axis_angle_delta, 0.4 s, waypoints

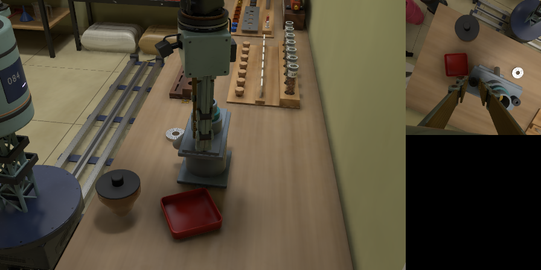R 832 -390 156, 0 0 -100, -31 95 0, 34. Camera 940 -1075 637, -13 81 -57, 99 16 1

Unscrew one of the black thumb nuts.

position: 0.0 0.0 0.0; rotation: 0.00 0.01 -1.00 38.9
